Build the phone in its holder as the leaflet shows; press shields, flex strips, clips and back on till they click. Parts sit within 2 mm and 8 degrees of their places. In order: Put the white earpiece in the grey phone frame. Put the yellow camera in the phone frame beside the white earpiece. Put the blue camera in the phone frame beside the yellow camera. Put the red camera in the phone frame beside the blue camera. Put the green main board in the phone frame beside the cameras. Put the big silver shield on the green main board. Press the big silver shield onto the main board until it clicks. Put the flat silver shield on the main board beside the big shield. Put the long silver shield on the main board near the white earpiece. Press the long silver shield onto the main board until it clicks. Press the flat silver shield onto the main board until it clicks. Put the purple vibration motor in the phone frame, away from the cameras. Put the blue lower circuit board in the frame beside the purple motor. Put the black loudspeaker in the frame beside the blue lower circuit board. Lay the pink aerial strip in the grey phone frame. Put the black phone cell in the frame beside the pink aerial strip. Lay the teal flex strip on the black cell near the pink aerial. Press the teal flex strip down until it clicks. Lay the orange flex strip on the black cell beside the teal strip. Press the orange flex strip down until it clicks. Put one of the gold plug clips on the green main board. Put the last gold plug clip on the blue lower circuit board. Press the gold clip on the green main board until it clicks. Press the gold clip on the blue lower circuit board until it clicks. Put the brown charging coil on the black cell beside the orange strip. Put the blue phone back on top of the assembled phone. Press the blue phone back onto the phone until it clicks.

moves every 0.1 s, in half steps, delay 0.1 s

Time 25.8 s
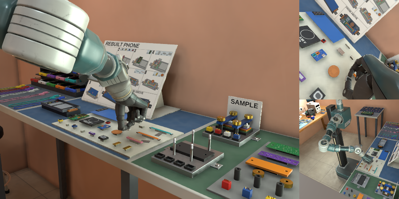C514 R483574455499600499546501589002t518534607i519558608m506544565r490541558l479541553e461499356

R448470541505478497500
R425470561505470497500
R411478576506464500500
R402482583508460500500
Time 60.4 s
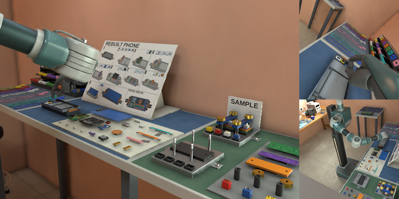C514 R414572532486598512428482566000t533578595i529610622m505540564r490537559l478537555e451518434

R506516493518502518500
R501514498510500509500
R496518499
R496514501
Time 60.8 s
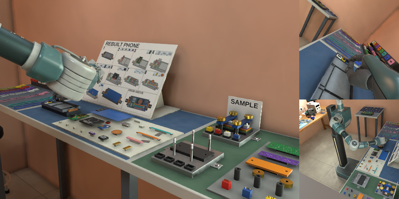C514 R415576532475594522431467564000t533578595i529610622m505540564r490537559l478537555e449528428

R498510499500500500500
R498506499
R496504501
Ri499497501
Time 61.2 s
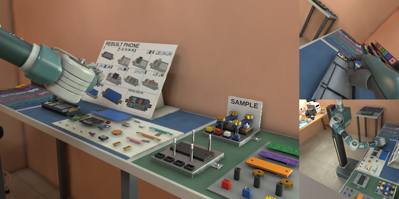C514 R415578532475594523431466564000t533578595i529612621m505540564r490537559l478537555e448529428

R493502502
Ri499496501
R495504503
R495502503
